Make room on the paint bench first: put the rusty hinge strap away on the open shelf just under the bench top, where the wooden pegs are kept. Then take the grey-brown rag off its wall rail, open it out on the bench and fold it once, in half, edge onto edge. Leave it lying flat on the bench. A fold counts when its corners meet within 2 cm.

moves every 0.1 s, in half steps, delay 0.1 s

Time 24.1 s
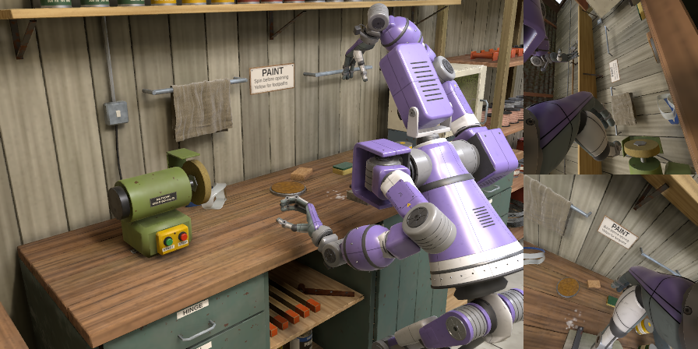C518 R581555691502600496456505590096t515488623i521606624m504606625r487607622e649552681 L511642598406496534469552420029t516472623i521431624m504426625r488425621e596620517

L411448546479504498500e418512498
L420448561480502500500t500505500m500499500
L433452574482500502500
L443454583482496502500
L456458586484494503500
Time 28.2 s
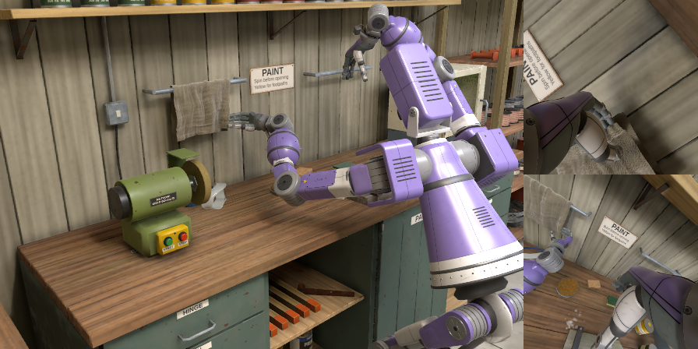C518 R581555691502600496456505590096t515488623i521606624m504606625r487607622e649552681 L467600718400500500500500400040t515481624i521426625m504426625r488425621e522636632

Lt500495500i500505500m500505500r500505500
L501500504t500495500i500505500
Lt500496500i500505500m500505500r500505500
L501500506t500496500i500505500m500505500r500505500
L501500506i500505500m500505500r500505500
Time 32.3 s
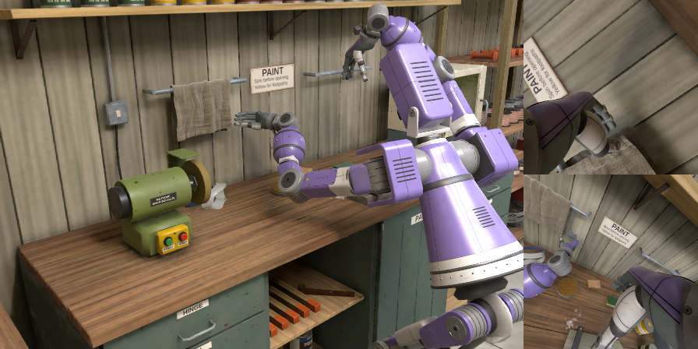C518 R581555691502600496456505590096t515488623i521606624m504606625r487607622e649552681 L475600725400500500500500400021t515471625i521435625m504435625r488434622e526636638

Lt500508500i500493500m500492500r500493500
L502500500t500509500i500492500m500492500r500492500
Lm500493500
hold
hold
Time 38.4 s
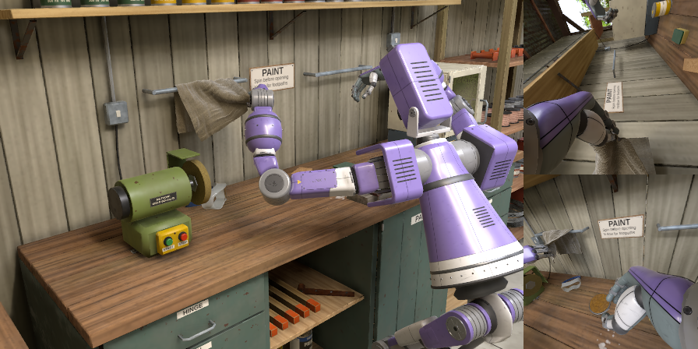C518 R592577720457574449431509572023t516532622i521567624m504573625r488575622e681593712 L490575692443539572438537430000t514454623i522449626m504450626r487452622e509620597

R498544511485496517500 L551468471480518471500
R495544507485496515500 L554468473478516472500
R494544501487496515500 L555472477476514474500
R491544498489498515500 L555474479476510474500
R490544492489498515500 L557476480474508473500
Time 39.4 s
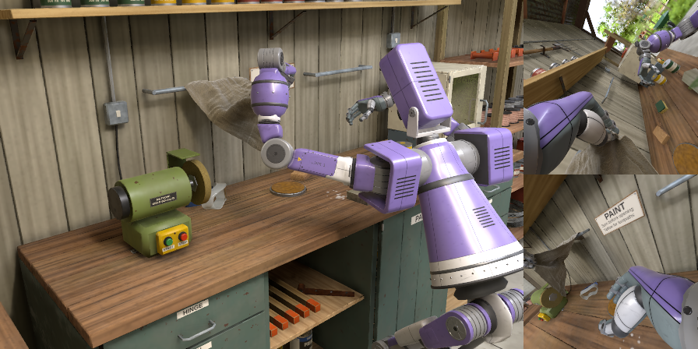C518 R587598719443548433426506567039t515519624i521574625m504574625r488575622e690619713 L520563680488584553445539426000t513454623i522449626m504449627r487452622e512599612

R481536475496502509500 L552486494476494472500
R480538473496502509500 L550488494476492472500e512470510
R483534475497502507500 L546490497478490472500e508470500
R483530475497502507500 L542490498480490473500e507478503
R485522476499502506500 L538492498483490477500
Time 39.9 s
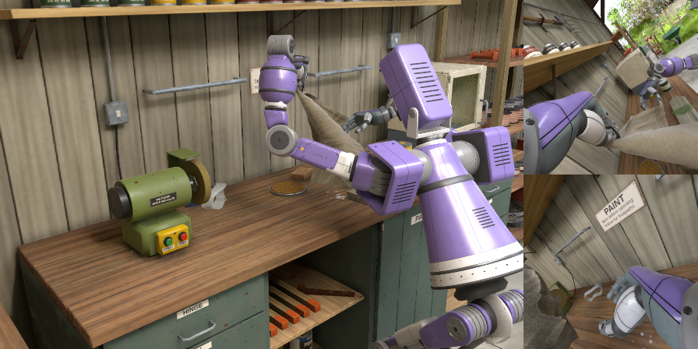C518 R582608713438541433427503569039t515519624i521574625m504574625r488575622e693627711 L534560678507594533459533415000t513454623i522449626m504449627r487452622e515590616

R486526478499502504500 L535496499483490477500
R486522482 L531496500486492480500e504490499
R489516484500502502500 L524496499491492484500e500490488
R494508491500502502500 L512496498e500492488
L504498499499498496500
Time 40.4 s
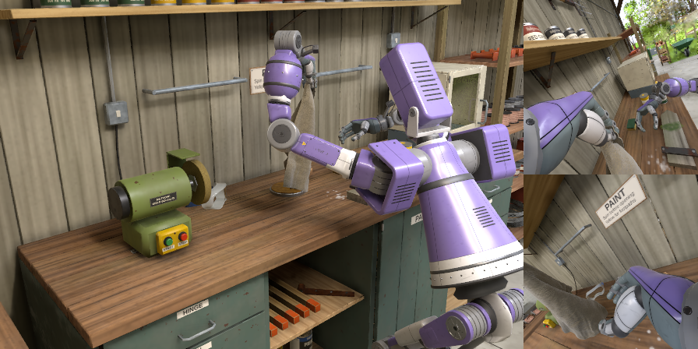C518 R579613708436538434428501570039t515519624i521574625m504574625r488575622e693630710 L543558677523595522473528408000t513454623i522449626m504449627r487452622e516587617

hold
hold
hold
hold
hold
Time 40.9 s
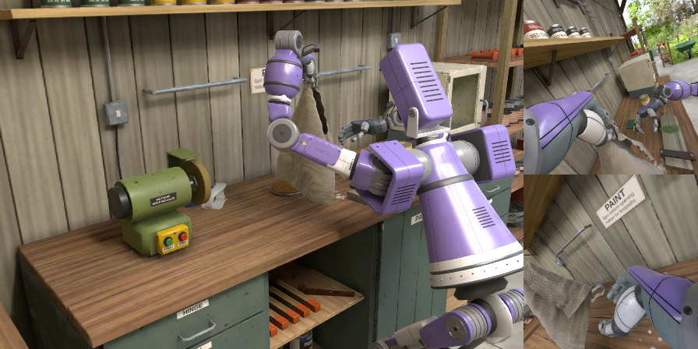C518 R578613707435538434429500570039t515519624i521574625m504574625r488575622e693631710 L544558677524595522474528408000t513454623i522449626m504449627r487452622e516587616

hold
hold
hold
hold
hold
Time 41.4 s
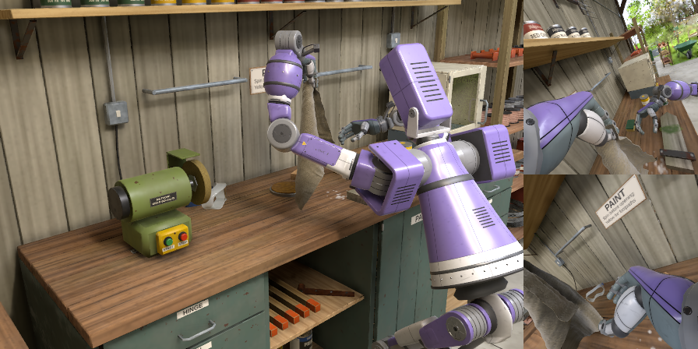C518 R578614707435538434429500570039t515519624i521574625m504574625r488575622e693631710 L544558677524595522474528408000t513454623i522449626m504449627r487452622e516587616

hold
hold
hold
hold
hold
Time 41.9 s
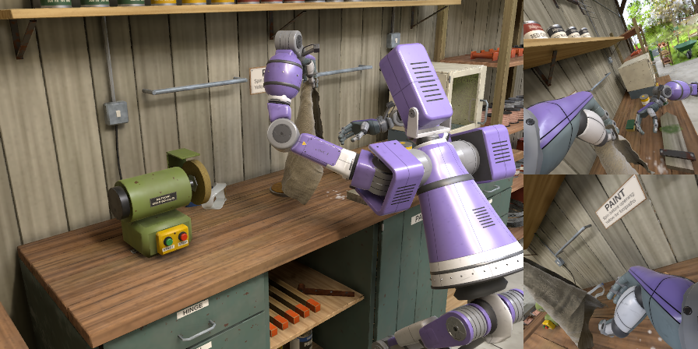C518 R578614707435538434429500570039t515519624i521574625m504574625r488575622e693631710 L544558677524595522474528408000t513454623i522449626m504449627r487452622e516587616

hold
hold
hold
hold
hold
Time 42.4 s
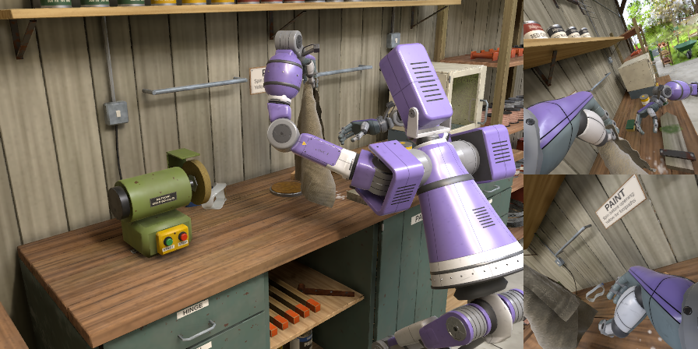C518 R578614707435538434429500570039t515519624i521574625m504574625r488575622e693631710 L544558677524595522474528408000t513454623i522449626m504449627r487452622e516587616

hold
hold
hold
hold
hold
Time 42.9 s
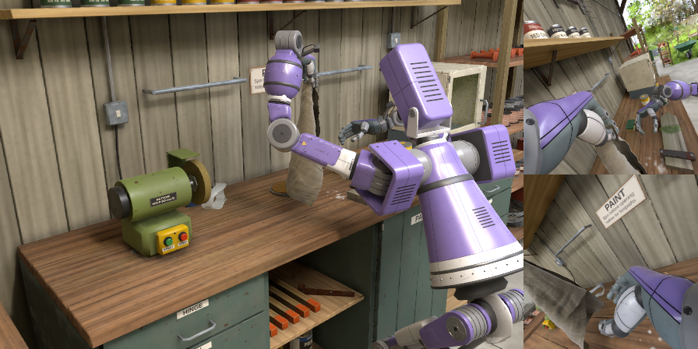C518 R579614707435538434429500570039t515519624i521574625m504574625r488575622e693631710 L544558677524595522474528408000t513454623i522449626m504449627r487452622e516587616

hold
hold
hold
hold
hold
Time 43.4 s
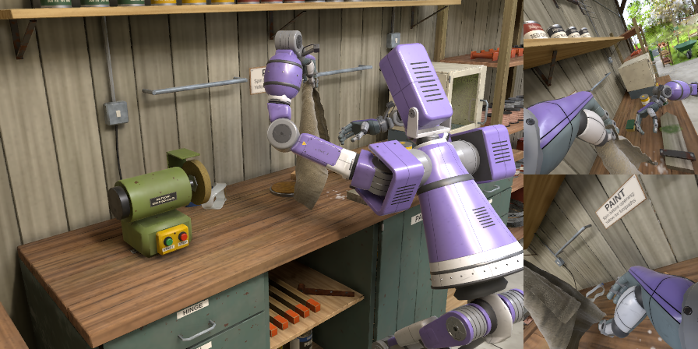C518 R579614707435538434429500570039t515519624i521574625m504574625r488575622e693631710 L544558677524595522474528408000t513454623i522449626m504449627r487452622e516587616

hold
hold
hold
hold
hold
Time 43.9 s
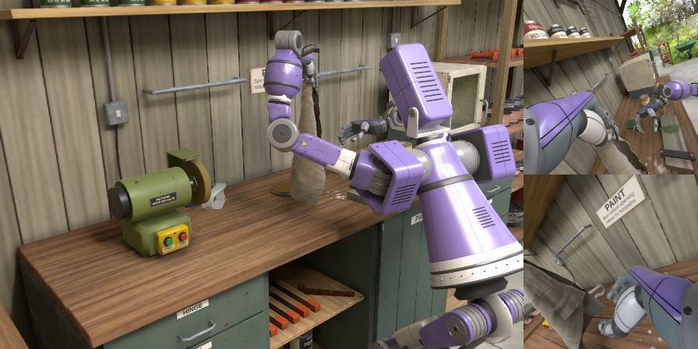C518 R578614707435538434429500570039t515519624i521574625m504574625r488575622e693631710 L544558677524595522474528408000t513454623i522449626m504449627r487452622e516587616

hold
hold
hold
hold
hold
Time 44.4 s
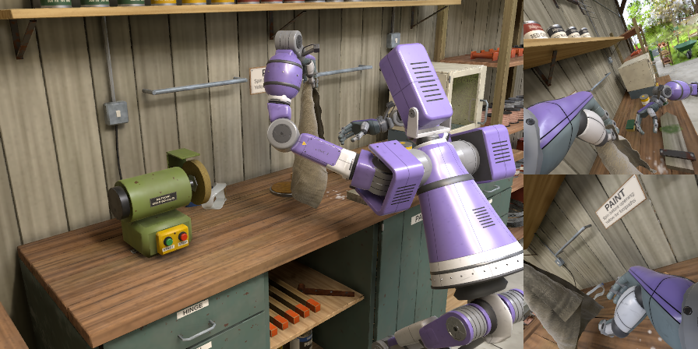C518 R578614707435538434429500570039t515519624i521574625m504574625r488575622e693631710 L544558677524595522474528408000t513454623i522449626m504449627r487452622e516587616

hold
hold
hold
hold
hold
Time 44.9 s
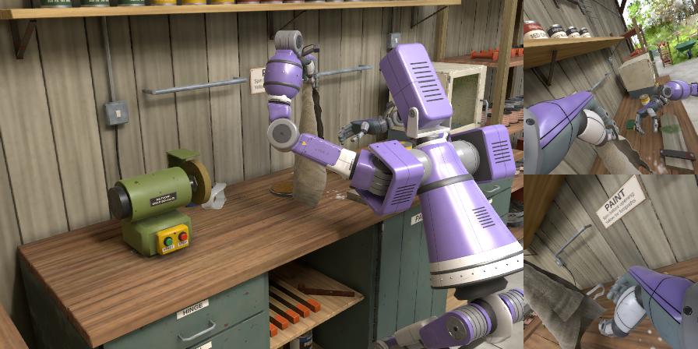C518 R578614707435538434429500570039t515519624i521574625m504574625r488575622e693631710 L544558677524595522474528408000t513454623i522449626m504449627r487452622e516587616

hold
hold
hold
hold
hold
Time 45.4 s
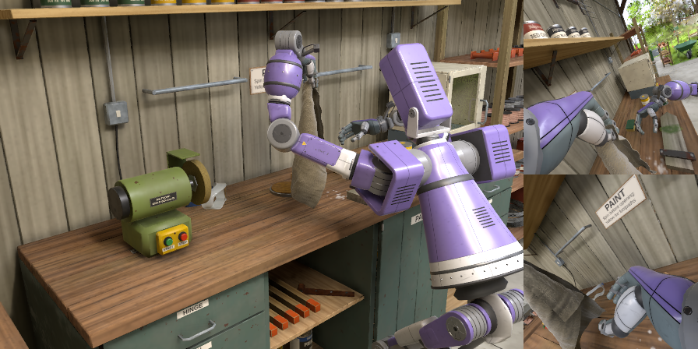C518 R579614707435538434429500570039t515519624i521574625m504574625r488575622e693631710 L544558677524595522474528408000t513454623i522449626m504449627r487452622e516587616

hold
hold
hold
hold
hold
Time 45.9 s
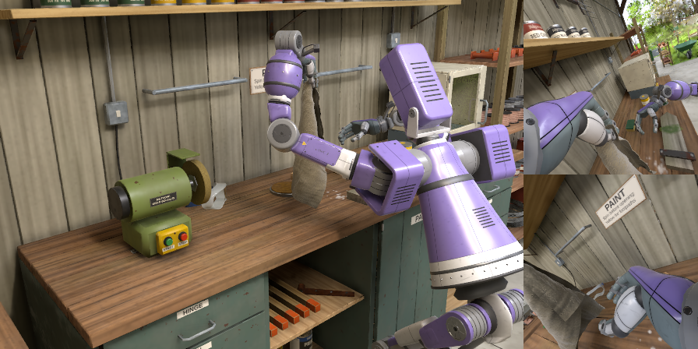C518 R578614707435538434429500570039t515519624i521574625m504574625r488575622e693631710 L544558677524595522474528408000t513454623i522449626m504449627r487452622e516587616

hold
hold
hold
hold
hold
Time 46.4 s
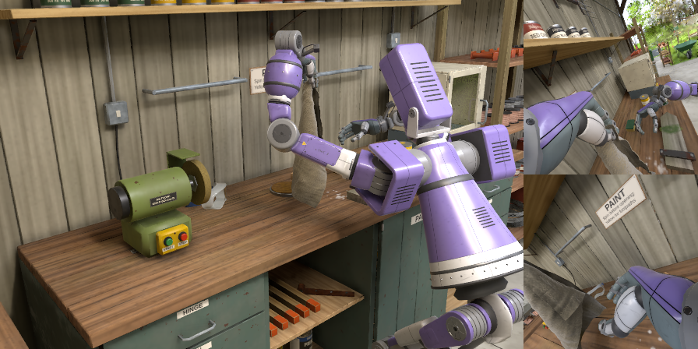C518 R579614707435538434429500570039t515519624i521574625m504574625r488575622e693631710 L544558677524595522474528408000t513454623i522449626m504449627r487452622e516587616

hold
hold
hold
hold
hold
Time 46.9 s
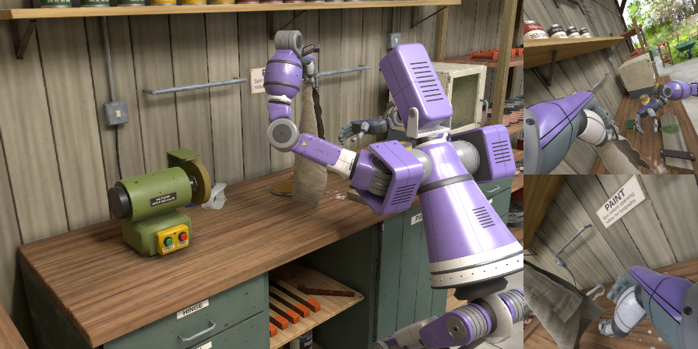C518 R578614707435538434429500570039t515519624i521574625m504574625r488575622e693631710 L544558677524595522474528408000t513454623i522449626m504449627r487452622e516587616

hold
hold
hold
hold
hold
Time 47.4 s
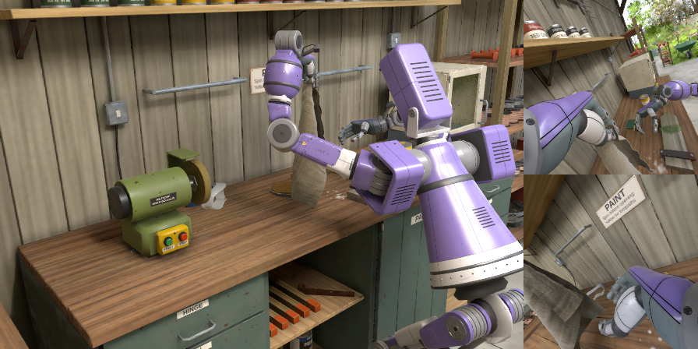C518 R578614707435538434429500570039t515519624i521574625m504574625r488575622e693631710 L544558677524595522474528408000t513454623i522449626m504449627r487452622e516587616

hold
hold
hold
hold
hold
